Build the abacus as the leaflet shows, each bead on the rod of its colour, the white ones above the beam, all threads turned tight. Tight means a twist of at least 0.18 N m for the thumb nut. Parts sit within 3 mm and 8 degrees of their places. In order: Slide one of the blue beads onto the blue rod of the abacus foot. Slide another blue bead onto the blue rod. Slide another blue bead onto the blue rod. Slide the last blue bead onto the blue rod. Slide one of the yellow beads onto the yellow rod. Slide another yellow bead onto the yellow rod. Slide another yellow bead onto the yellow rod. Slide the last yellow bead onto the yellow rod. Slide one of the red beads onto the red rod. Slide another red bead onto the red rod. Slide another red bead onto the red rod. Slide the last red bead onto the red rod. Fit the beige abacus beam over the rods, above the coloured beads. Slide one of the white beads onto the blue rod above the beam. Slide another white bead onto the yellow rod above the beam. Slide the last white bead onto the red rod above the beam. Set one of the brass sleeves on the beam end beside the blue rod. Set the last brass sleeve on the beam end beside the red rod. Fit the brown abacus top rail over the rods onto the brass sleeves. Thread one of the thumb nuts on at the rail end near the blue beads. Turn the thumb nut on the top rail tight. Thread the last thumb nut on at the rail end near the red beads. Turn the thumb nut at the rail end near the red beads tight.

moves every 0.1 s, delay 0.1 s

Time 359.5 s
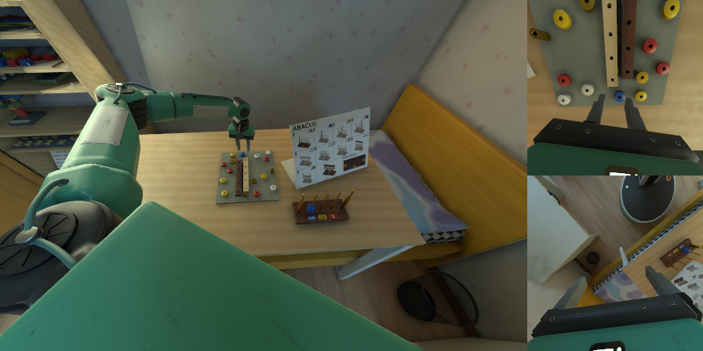C551 R630553254500600499411500546110e639516163 L477650413500600500401500514037e411561357 E527551

L494508506
L497503502
hold
hold
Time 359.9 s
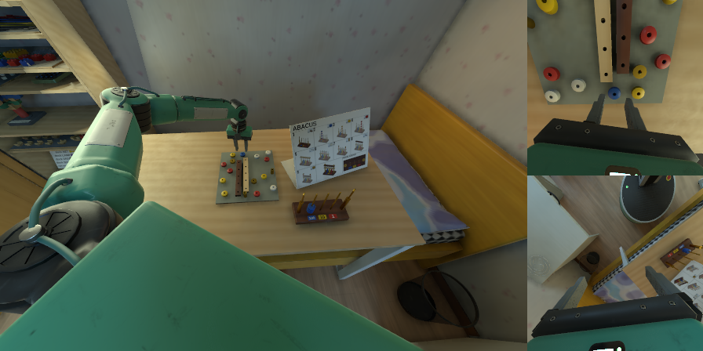C551 R630553254500600499411500546110e639516163 L474653416500600499401500513037e412564357 E527551

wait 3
L501499499
hold
hold
L500499499
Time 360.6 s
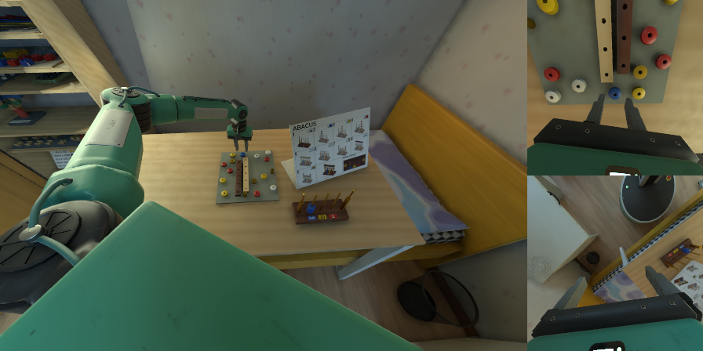C551 R630553254500600499411500546110e639516163 L475653416500600500401500513037e412564357 E527551

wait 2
L500504498
L500509497e504501501
L500514498
L500515499
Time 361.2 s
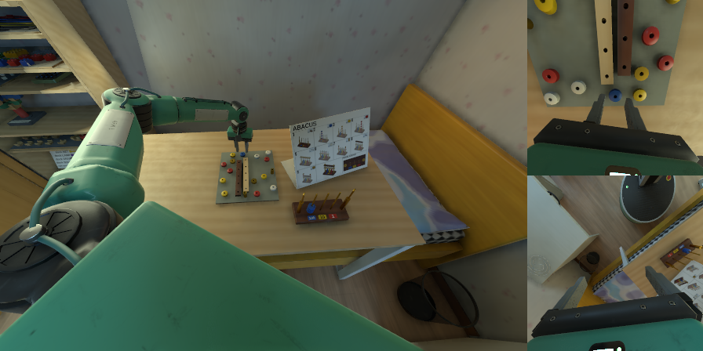C551 R630553254500600499411500546110e639516163 L475655415500600500401500513037e413564357 E527551

L499512498
L499507499
L499504499
hold
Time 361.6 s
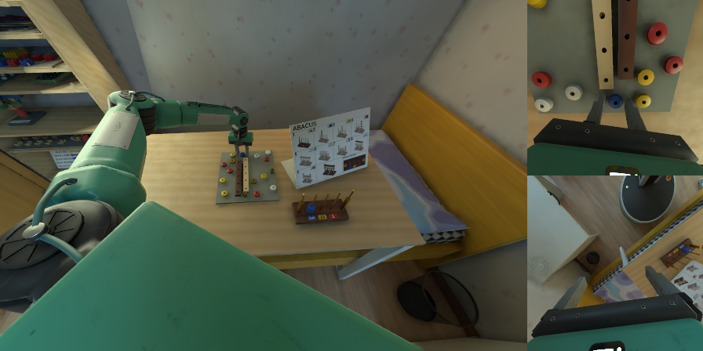C551 R630553254500600499411500546110e639516163 L475661415500600499401500513037e414567357 E527551

hold
L500499499501500500463
hold
hold
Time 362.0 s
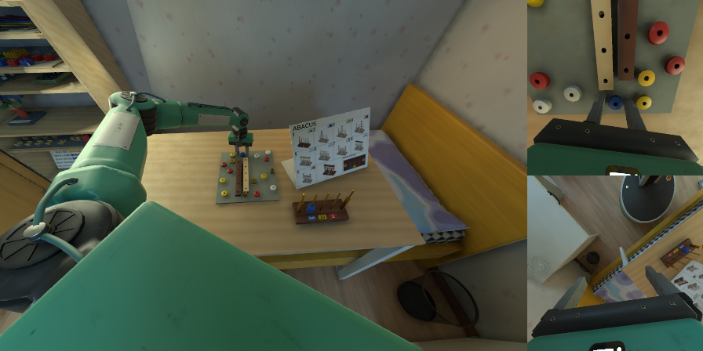C551 R630553254500600499411500546110e639516163 L475661415500600500401500513037e414567357 E527551

hold
hold
hold
hold
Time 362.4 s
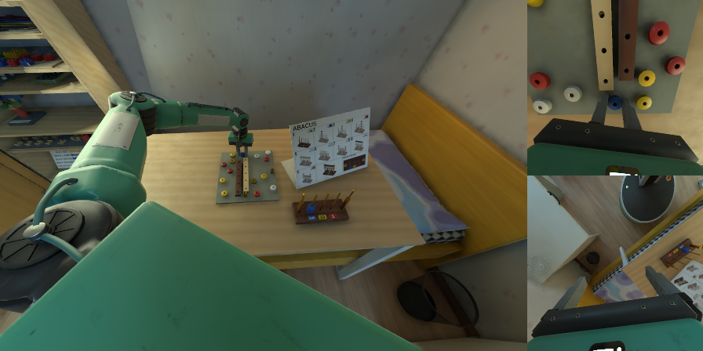C551 R630553254500600499411500546110e639516163 L475661415500600500401500513026e414567357 E527551

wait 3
L499491500
L500481499
L504468494500501500500
L509459488499503500500e493481498
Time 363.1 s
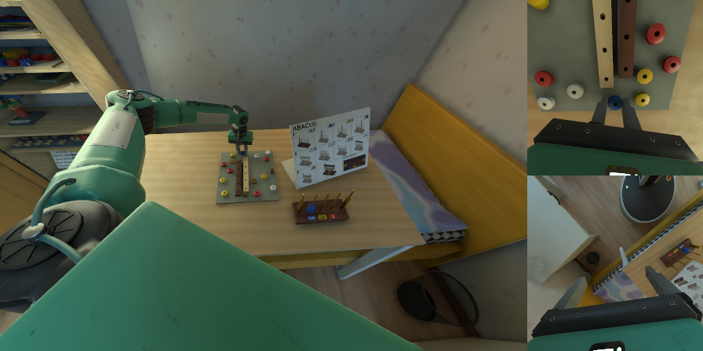C551 R630553254500600499411500546110e639516163 L475658415500600500401500513026e413565357 E527551

L518462479499508500500e496481499
L525471471500513500500e501486501
L529479467500516500500e504491502
L529482466499517500500e508493503
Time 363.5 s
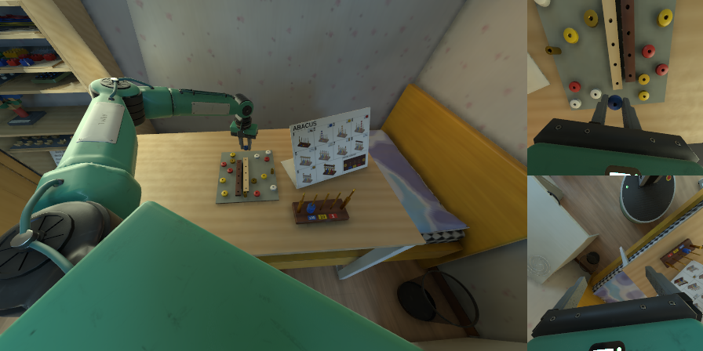C551 R630553254500600499411500546110e639516163 L483642407500600500403500525026e410558357 E527551

L529484466499518500500e510495504
L529484467500518500500e511493504
L529485466500518500500e514494505
L529485465499518500500e515493505
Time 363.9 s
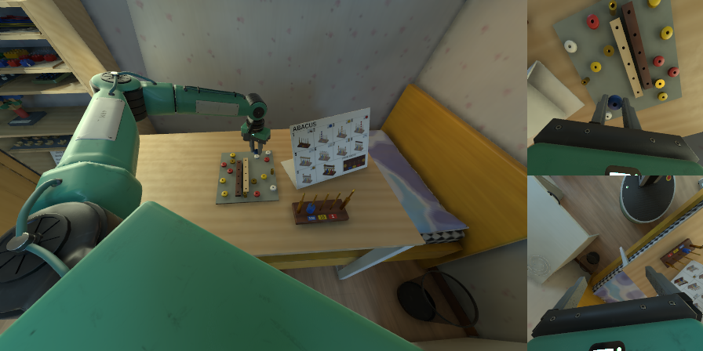C551 R630553254500600499411500546110e639516163 L496636392500600500413499550026e413555358 E527551

L529484466499518500500e516492505
L529485466500518500500e520494506
L529485466500518500500e522495506
L529486466499518499500e522492505
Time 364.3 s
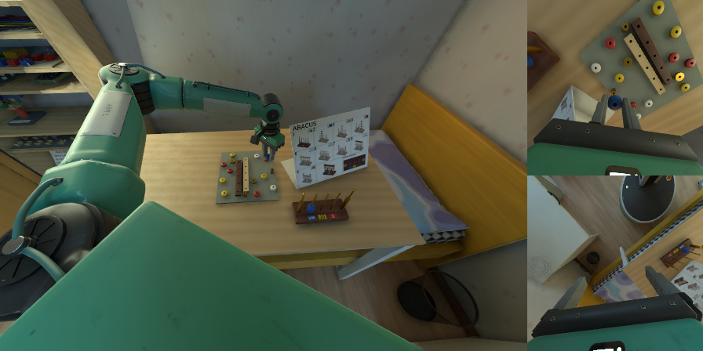C551 R630553254500600499411500546110e639516163 L509629377499600500431499572026e420552360 E527551

L529487466499518499500
L529487466500518500500
L529488465500518500500
L529490465500518500500
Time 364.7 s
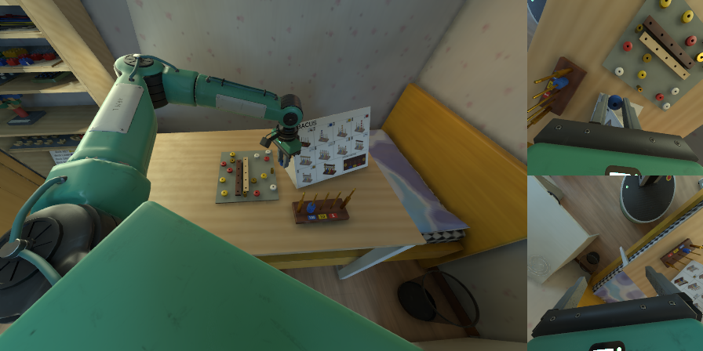C551 R630552254500600499411500546110e639516163 L522622362500600500453500588026e431547362 E527551

L530491465499518500500e535494503
L530492465499518500500
L529495465500516499500
L528498466500512499500
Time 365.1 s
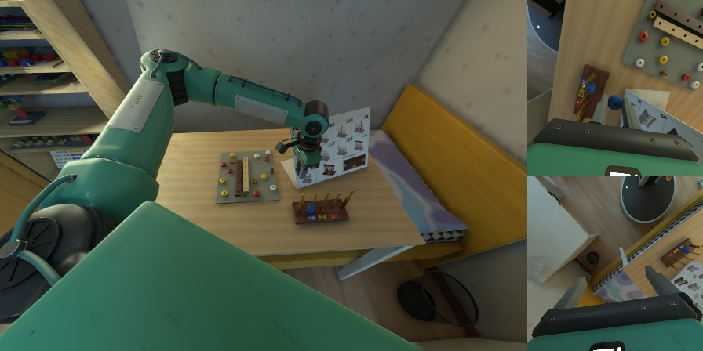C551 R630553254500600499411500546110e639516163 L535619347499600500479500598026e446546363 E527551

L523502472500508500500
L517507479
L510509487500501499500
L504507494
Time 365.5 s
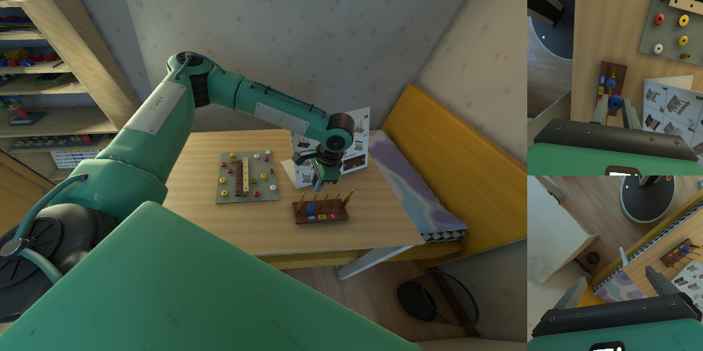C551 R630553254500600499411500546110e638516163 L546620335499600500492500600026e459547363 E527551

L500503498e505499499
hold
L499499499
hold
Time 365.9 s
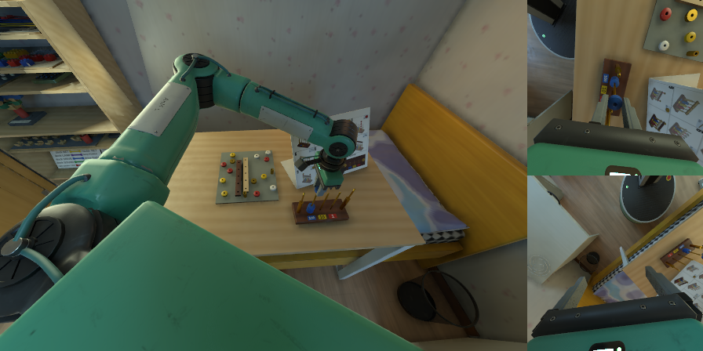C551 R630553254500600499411500546110e639516163 L547623333500600500492500600026e462548362 E527551

hold
hold
L498499500
L497499500
hold
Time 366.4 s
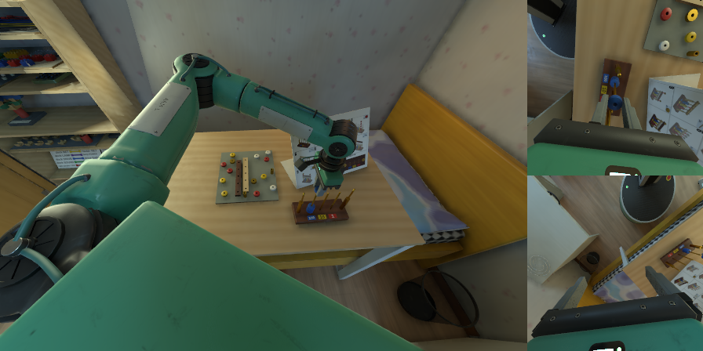C551 R630553254500600499411500546110e639516163 L547623333500600500492500600026e461548362 E527551

hold
hold
L499504500
L499509500
L499510499
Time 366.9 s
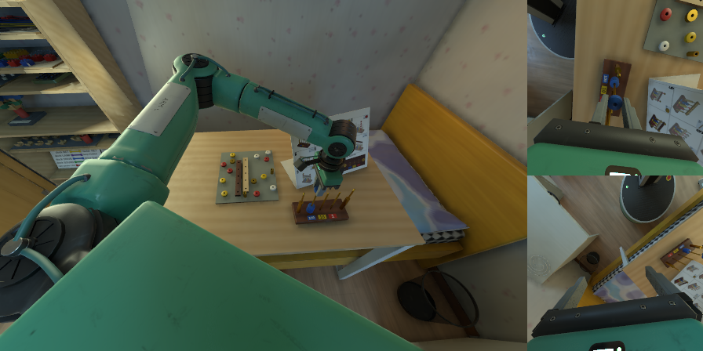C551 R630553254500600499411500546110e639516163 L547623333500600500492500600026e461548362 E527551

L499509499
L498508500
L498507500
L499512500
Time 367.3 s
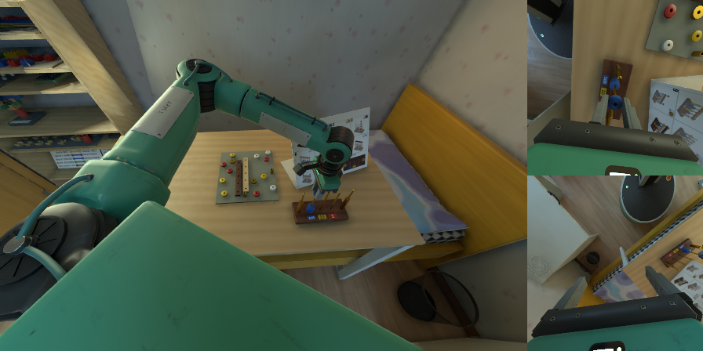C551 R630553254500600499411500546110e639516163 L547628333500600500492500600026e462551363 E527551

L499519500
L498525499
L498527499
L498527499e505515499
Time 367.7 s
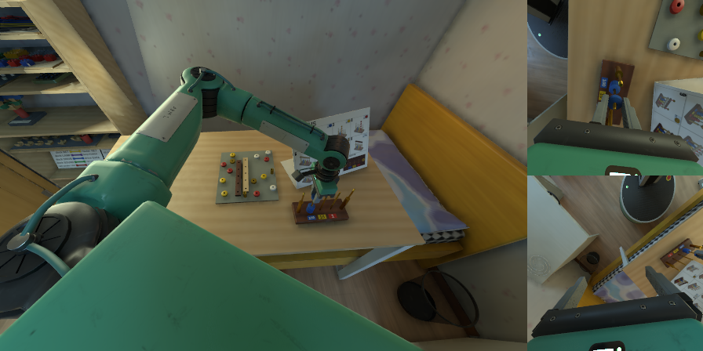C551 R630553254500600499411500546110e639516163 L547636333500600500492500600025e463556363 E527551

L499524500e505511499
L499517500
L499509499
L498503499
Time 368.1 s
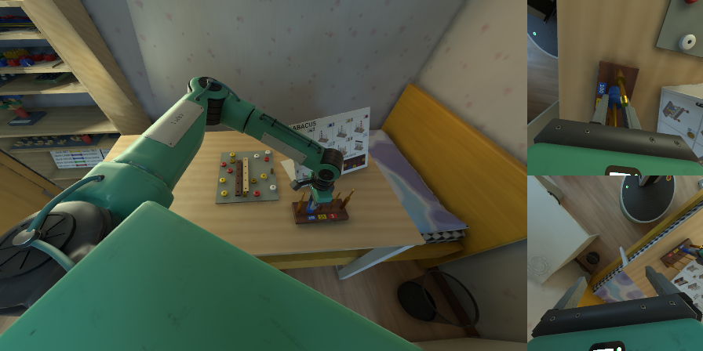C551 R630553254500600499411500546110e638516163 L547646333500600500492500600025e464561362 E527551

hold
hold
L499501500500500500512
hold
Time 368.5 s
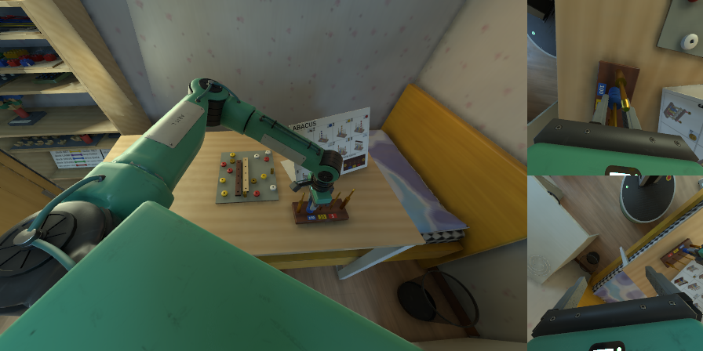C551 R630553254500600499411500546110e639516163 L547647333500600500492500600025e464561362 E527551

hold
hold
L498494499
L498487499
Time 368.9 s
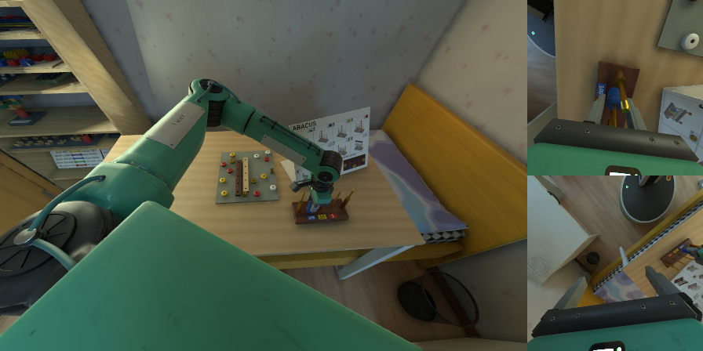C551 R630553254500600499411500546110e639516163 L547647333500600500492500600037e464561362 E527551

L499475500
L499462500
L498453501e493474501
L496450502e492472500
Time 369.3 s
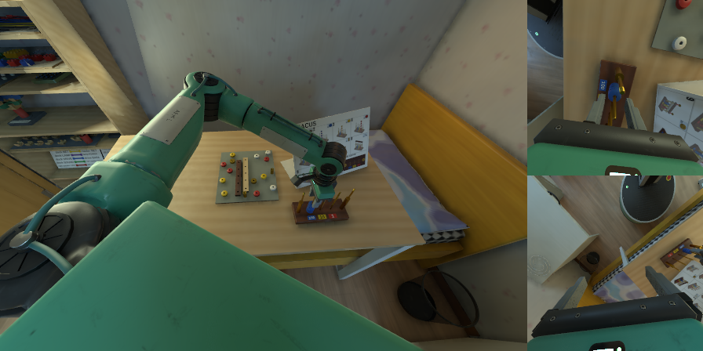C551 R630553254500600499411500546110e639516163 L547637333500600500492500600037e463556362 E527551

L488458511e484476500
L475474523500499501500
L466490532
L463503535499498500500
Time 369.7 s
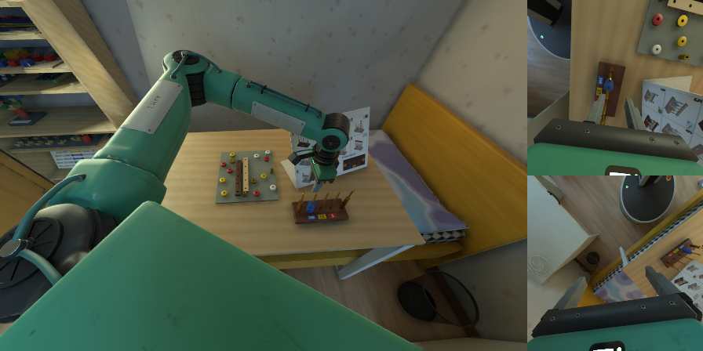C551 R630553254500600499411500546110e638516164 L541620339500600500492499600037e454546363 E527551

L463511535
L464516534500498500500e463508498
L466521533501497500500e468509497
L468526531501497500500e471510496
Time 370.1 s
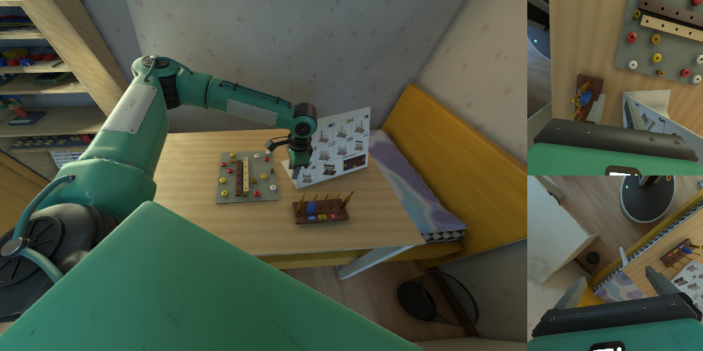C551 R630553254500600499411500546110e639516163 L526624354500600499489501599037e436549363 E527551

L469529529500498500500
L470530528500498500500
L472532526500498500500
L475533523500498500500
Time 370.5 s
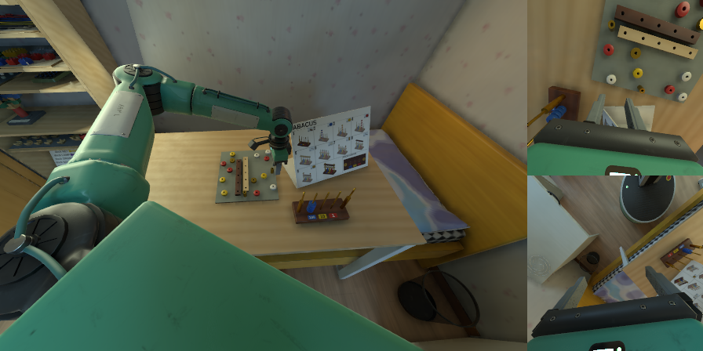C551 R630552254500600499411500546110e638515163 L513635368500600500485500599037e424554361 E527551

L479528519
L484523514e495509498
L489517510e498506499
L492511506e500502500
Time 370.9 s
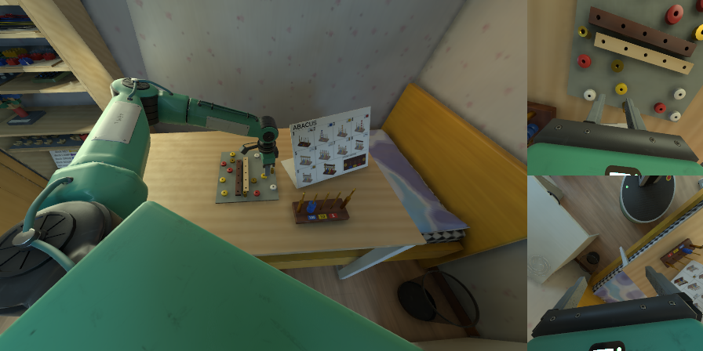C551 R630553254500600499411500546110e639516163 L504649377500600499484501599037e419561360 E527551

L496505503e500502500
hold
hold
L499500499
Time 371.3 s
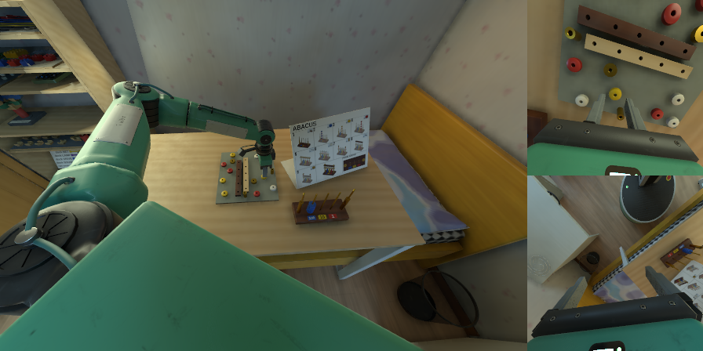C551 R630553254500600499411500546110e639516163 L502653379500600499483501599037e419562359 E527551

hold
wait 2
L500499499
hold
hold
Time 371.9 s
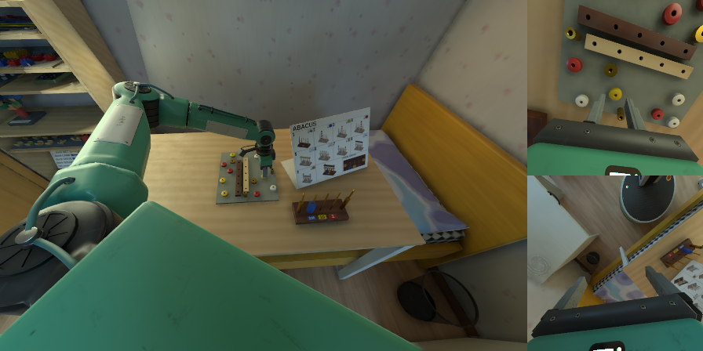C551 R630553254500600499411500546110e639516163 L502653379500600500483500599037e419562360 E527551

hold
L500504500
L500510500
L499514499
L499516499
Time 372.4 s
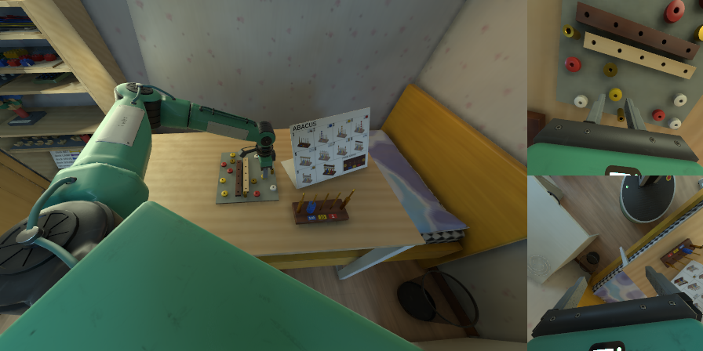C551 R630553254500600499411500546110e639516163 L502655379500600499483501599037e420563360 E527551

L499513500
L499508499
L499503499
L500501499
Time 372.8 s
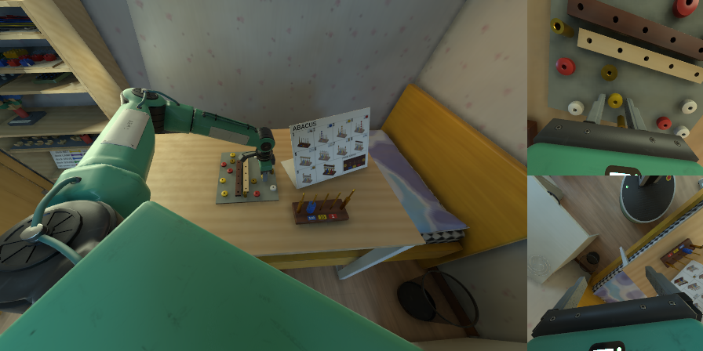C551 R630553254500600499411500546110e639516163 L502661379500600499483501599037e421566360 E527551

hold
hold
L499499500501500500463
hold
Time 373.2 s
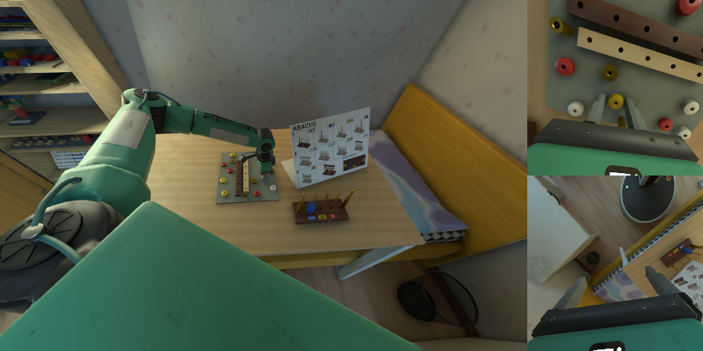C551 R630553254500600499411500546110e639516163 L502661379500600500483500599037e421566360 E527551

L499499499500500500500
hold
hold
hold
L499491500
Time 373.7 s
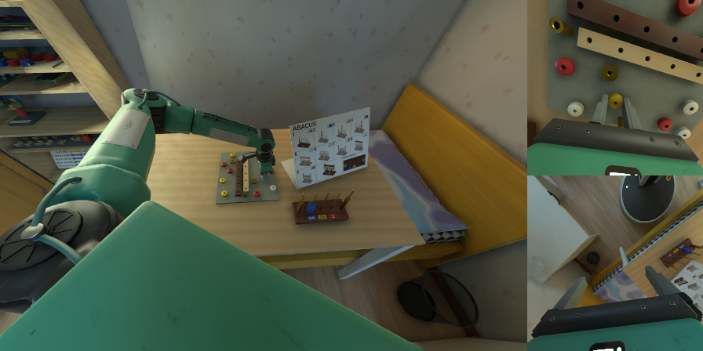C551 R630553254500600499411500546110e639516163 L502661379500600500483500599026e421566360 E527551

L499480499
L495466495e489483498
L494456490e486477497
L507455484
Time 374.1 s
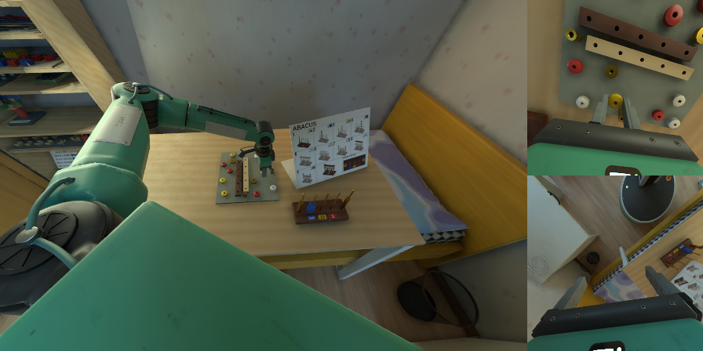C551 R630553254500600499411500546110e639516163 L501650377500600500483500599026e418562359 E527551

L523459478500501500500
L534464475500502500500
L538468475499502500500e532486508
L540472474499502500500e538487508
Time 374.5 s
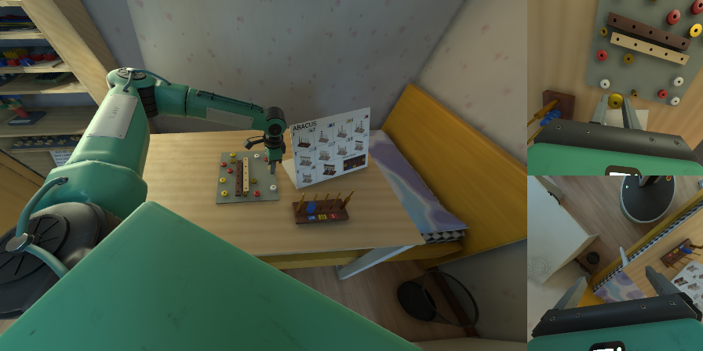C551 R630553254500600499411500546110e639516163 L512633368500600500485500599026e421554360 E527551

L540474472500502500500e539489507
L541477470500502500500e542489505
L541481469500502500500e545490503
L542485469500502500500
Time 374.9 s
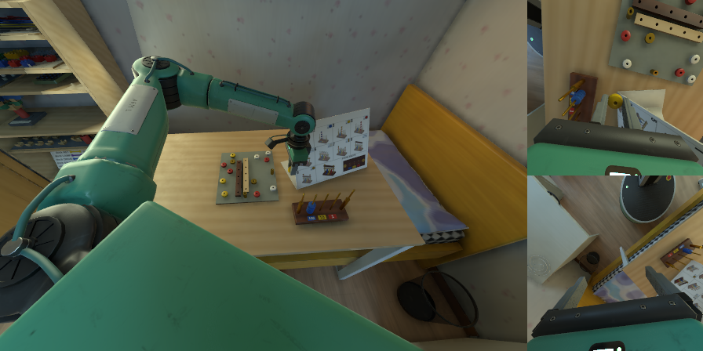C551 R630553254500600499411500546110e639516163 L530623355499600500488500599026e438548363 E527551

L542487469500502499500
L540493468
L538497469500501499500e545498495
L531502475
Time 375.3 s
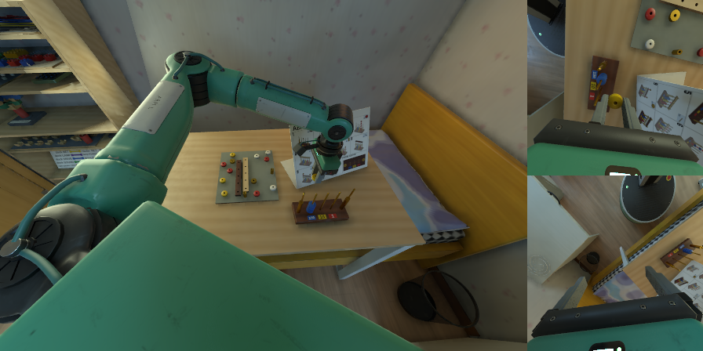C551 R630553254500600499411500546110e639516163 L549618341500600500491500600026e458547363 E527551

L522506481500501500500
L512509488
L505508494
L501504497500500499500
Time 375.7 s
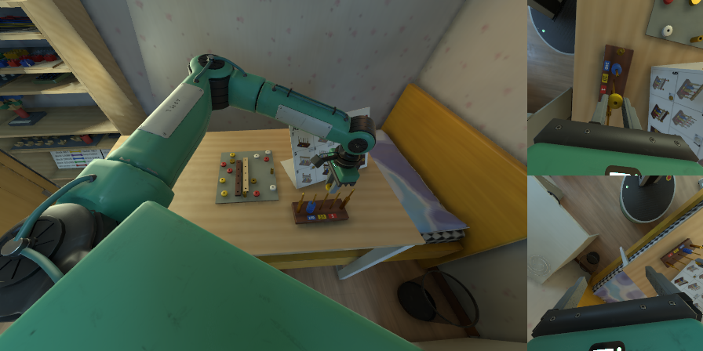C551 R630553254500600499411500546110e638516163 L557622334499600500492500600026e470548361 E527551

hold
hold
L499499500
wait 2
L498499500
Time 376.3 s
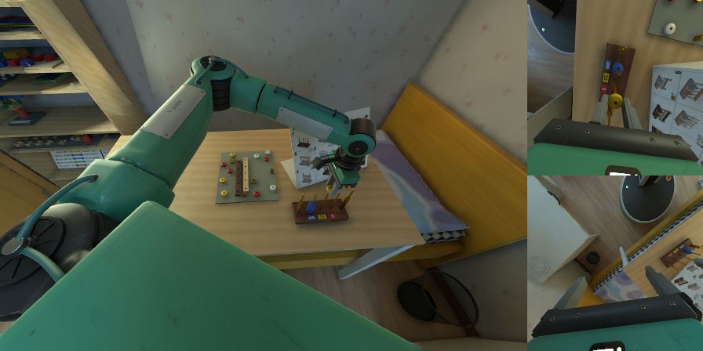C551 R630553254500600499411500546110e638516163 L558622334500600500492500600026e471548360 E527551

hold
L498499500
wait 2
L498504499
L498510499
L498511499
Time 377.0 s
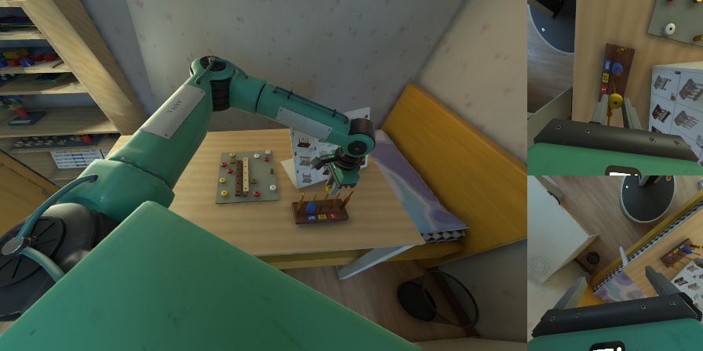C551 R630553254500600499411500546110e638516163 L558623334500600500492500600026e471549361 E527551

L499510499
L499511499
L499514500
L498521500e505509499
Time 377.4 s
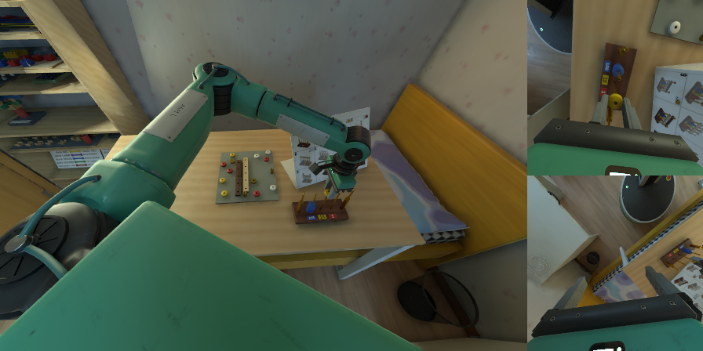C551 R630553254500600499411500546110e638516163 L558628334500600500492500600026e472552361 E527551

L498529499
L498532499
L499530500
L499523500
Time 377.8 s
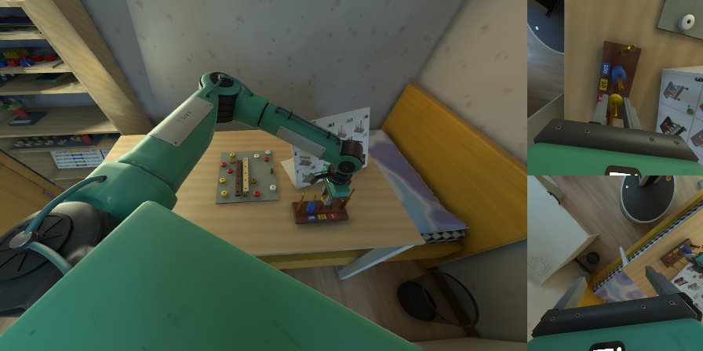C551 R630553254500600499411500546110e638516163 L557640334500600500492500600025e473558360 E527551

L498515499
L499507499
hold
hold
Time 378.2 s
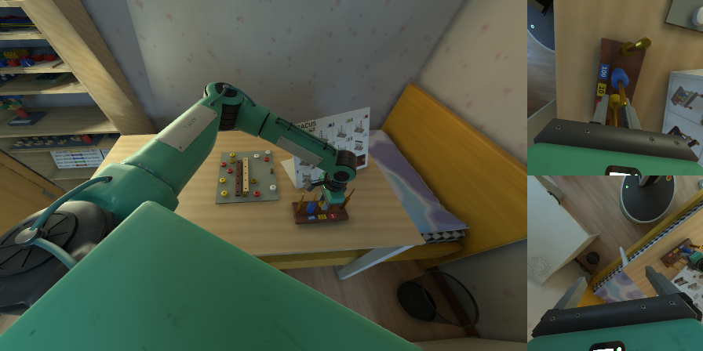C551 R630553254500600499411500546110e638516163 L558648334500600500492500600025e474563360 E527551

hold
L498499500500500500512
hold
hold
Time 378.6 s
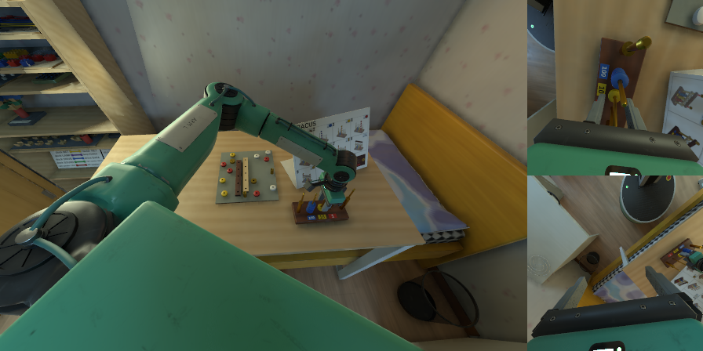C551 R630553254500600499411500546110e638516163 L557648334500600500492500600037e474563360 E527551

hold
L499495499
L499488499
L499476500
